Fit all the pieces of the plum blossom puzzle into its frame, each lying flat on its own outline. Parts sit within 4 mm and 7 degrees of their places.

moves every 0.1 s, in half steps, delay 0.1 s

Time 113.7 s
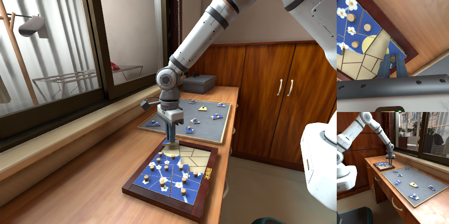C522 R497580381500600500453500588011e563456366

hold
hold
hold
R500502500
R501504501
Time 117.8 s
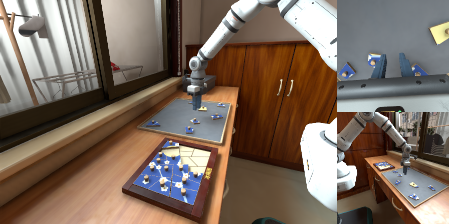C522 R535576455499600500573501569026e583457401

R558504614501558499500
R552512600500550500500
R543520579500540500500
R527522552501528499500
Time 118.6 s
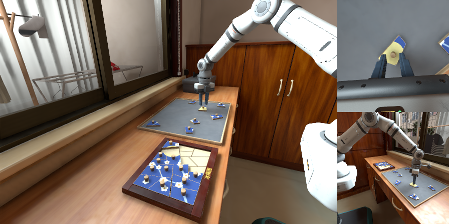C522 R549580482500600500596500528026e590468418

hold
hold
R500504500
R501510499
R501518499
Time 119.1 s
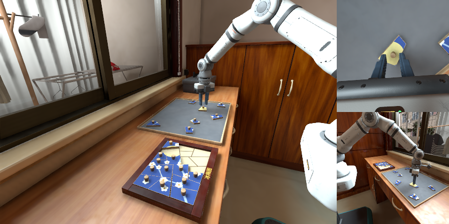C522 R549581482500600500596500528026e590468418

R501520499
R501520499
R500514500
R500508500
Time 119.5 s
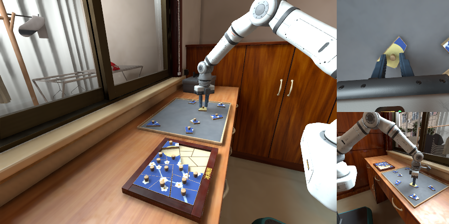C522 R549585482500600500596500528026e589470419

hold
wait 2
R500498500500500500474
hold
hold
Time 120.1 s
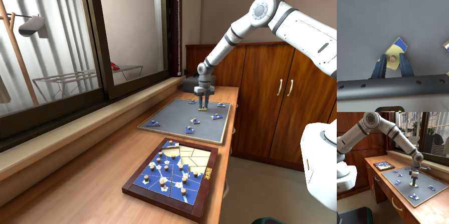C522 R549586482500600500596500528026e589470420

hold
hold
hold
R500496500
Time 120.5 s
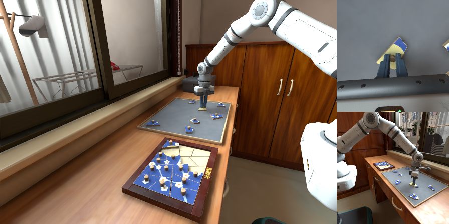C522 R549585482500600500596500528011e589470420

R500486500
R497474494500498500500
R493462484500494500500
R483458460500482500500
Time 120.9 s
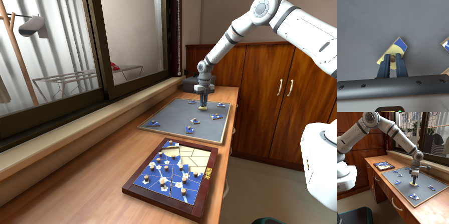C522 R549582482500600500596500528011e590469419

R469458432500468500500
R455468404500456500500
R445480383499446499500
R440492373499440499500
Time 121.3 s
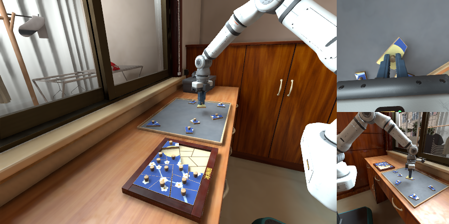C522 R542575467500600501586500550011e588460410

R439496369500438500500
R439498369499438501500
R439500369499436501500
R439500369497436500500
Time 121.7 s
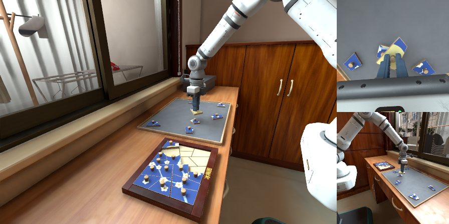C522 R530574440500600501557500582011e583454396

R438500370500438500500
R438500370500438500500
R438500370499438501500
R436498369497438500500
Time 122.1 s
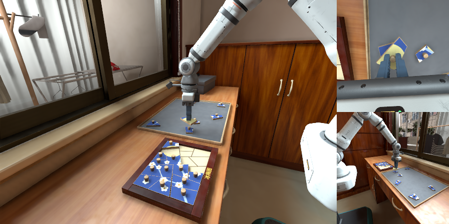C522 R517574414500600501516499599011e576451383

R439498369497438500500
R439500371499438501500
R440500376499440501500
R448504391499450501500
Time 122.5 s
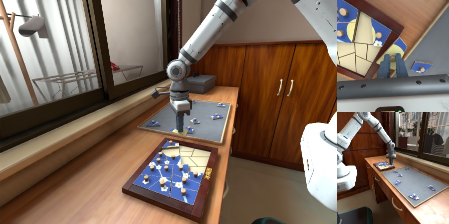C522 R506574391500600500478500598011e570451370

R459510417500462500500
R474518449500476500500
R487524476499488501500
R497526492499496501500
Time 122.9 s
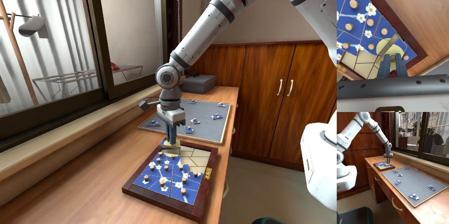C522 R497577372500600501451499587011e565454361

R500522500
R500514500
R500506500500500500500
hold
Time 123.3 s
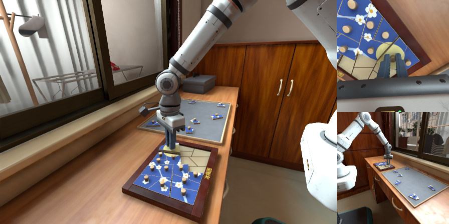C522 R497581372500600500450500587011e562456361

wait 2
R501502501
R501506501
R501510501
R500510500
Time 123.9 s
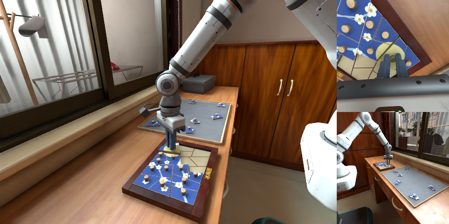C522 R497582372500600500450500586011e562456361

R499510499
R499508499
R499506499
R499504501
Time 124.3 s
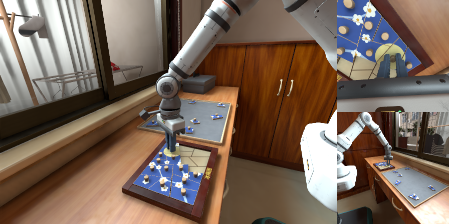C522 R497583372500600500450500586011e561458361

hold
hold
R500500500
hold
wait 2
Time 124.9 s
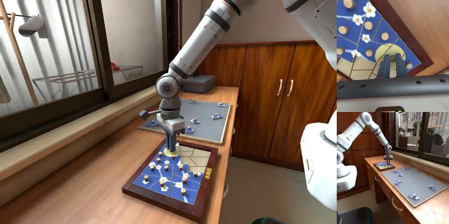C522 R497583372500600500450500586011e561458361

R500500500500500500515
hold
hold
hold
R500496500
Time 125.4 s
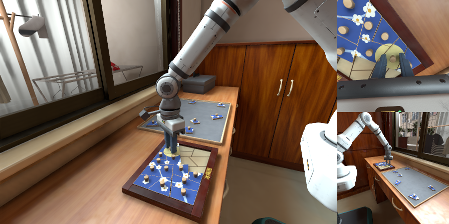C522 R497584372500600500450500586026e561458361

R500490500
R501482504
R506470511
R516466530500502500500
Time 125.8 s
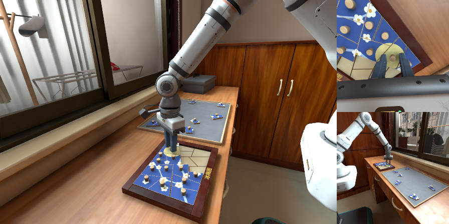C522 R497582372500600500450500586026e562457361

R530470555
R544480583500504500500
R555490606500506500500
R560498616500506500500
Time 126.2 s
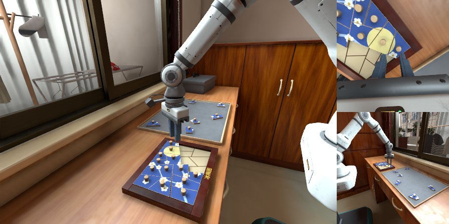C522 R502576382500600500451500587026e567452366

R561504617500506500500
R555510609501506499500
R547516589501504499500
R531522562501504499500
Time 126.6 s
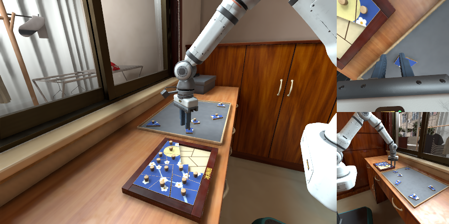C522 R513576403499600500454500589026e573451378

R517520534500502500500
R507514513
R503506503
hold
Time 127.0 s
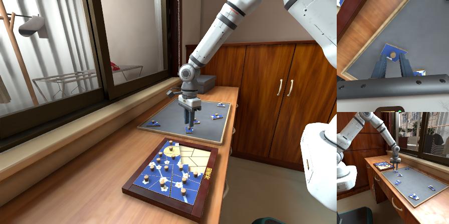C522 R519580414500600500456500590026e574453383

hold
R500504500
R500510500
R500518500
R501520501
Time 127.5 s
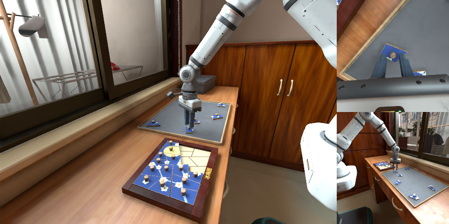C522 R519582414500600500456500590026e573454384

R501518501
R500514500
R500508500
hold
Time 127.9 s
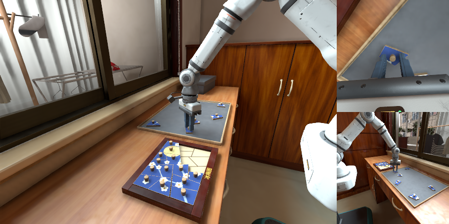C522 R519585414500600500456500590026e571456385

hold
hold
R500500500500500500474
hold
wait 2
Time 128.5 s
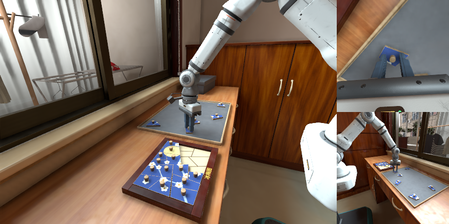C522 R519586414500600500456500590026e571456385

hold
hold
R500494500
R500486500
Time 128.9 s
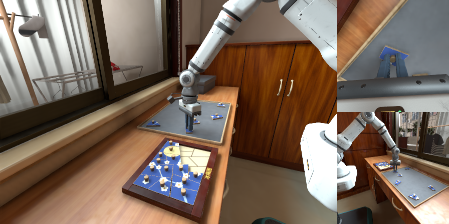C522 R519586414500600500456500590011e571456385

R500474494500504500500
R500464486500510500500
R499458465500524500500
R499458436500542500500
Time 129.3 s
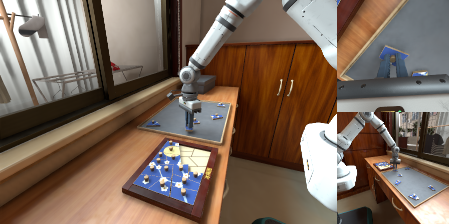C522 R519581413500600500459500591011e573453383

R497466409501560499500
R498480391501572499500
R497492381499580499500
R497498378499584499500
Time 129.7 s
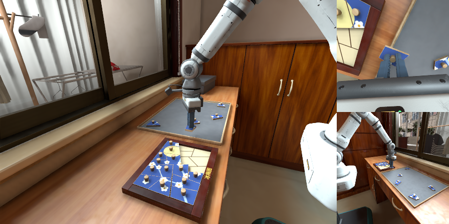C522 R518575397500600501496499600011e576447373

R496498377500586500500
R497500376500584500500
R497500378499584501500
R497500384499580501500
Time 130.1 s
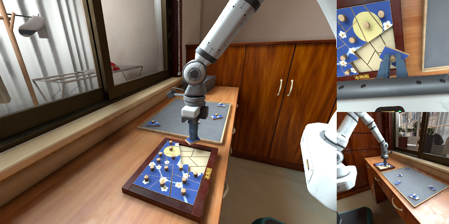C522 R517574375500600501545499589011e576444360

R497504398500570500500
R499510422499554499500
R499518451499536499500
R499526476499518501500
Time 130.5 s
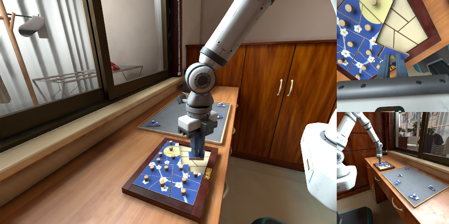C522 R517575352500600501585499552011e576444350

R500526492499506501500
R501522499500502500500
R500514500
hold
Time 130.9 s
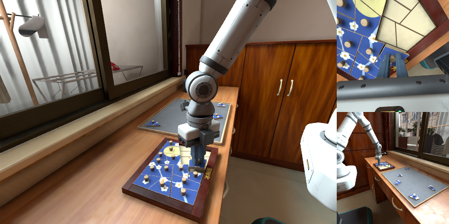C522 R517580349500600500590500545011e572446349

hold
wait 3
R500500500
R500502500
R501506499500502500500
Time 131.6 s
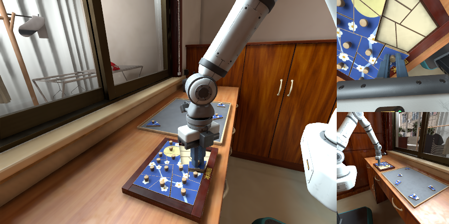C522 R517581348500600500590500545011e572447349

R501510499
R500510500
R500510500
R500508500
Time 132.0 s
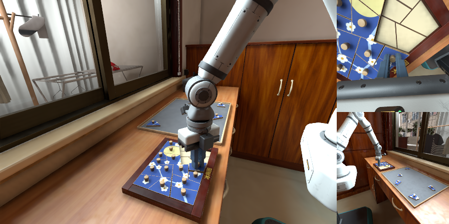C522 R517583348500600500590500544011e571448349

R501506499
hold
hold
R500502500500500500515
hold
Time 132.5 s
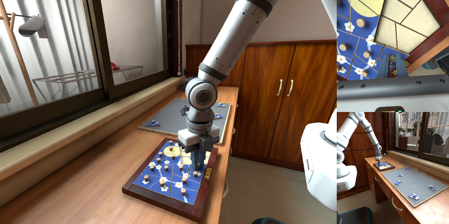C522 R517584348500600500590500544011e570448349

hold
hold
R500498500
hold
R500494500
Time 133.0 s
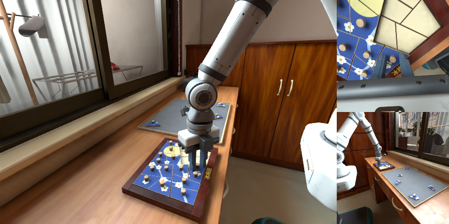C522 R517584348500600500590500544026e570449349

R500486500
R501476504
R506466514
R517466537
